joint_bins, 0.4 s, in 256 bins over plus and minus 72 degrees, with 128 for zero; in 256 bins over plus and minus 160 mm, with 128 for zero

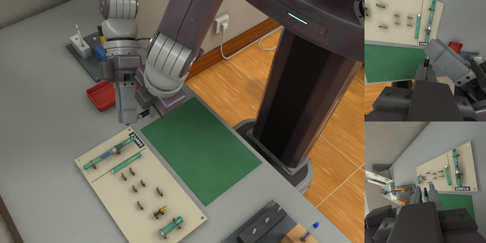R joints -1 20 79 63 -72 -41 89, 477 -47 158, 42 62 -66, -1 -73 -69, 22. L joints -23 35 40 83 53 23 -27, 419 -37 154, 0 -33 -94, -1 -94 33, 9. Torso joints 820. Base. Camera 644 347 721, -36 -46 -81, -78 62 0

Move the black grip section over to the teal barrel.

129 127 128 129 127 128 128 61 128 128 128 128 128 128 128 0 128 128 128 128
